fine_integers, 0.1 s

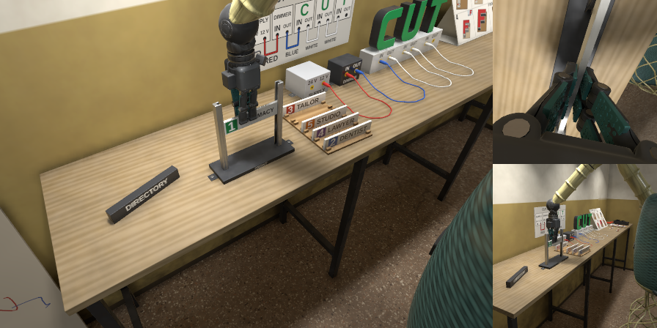R 721 -47 165, 0 -1 -100, -99 13 0, 7. Base. Camera 161 385 613, 60 -45 -66, -64 -77 -5
72080,-4671,16477,20691,-23509,104,716,0,0,0

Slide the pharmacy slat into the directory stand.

72099,-4684,11753,20697,-23518,102,11,-1,0,0
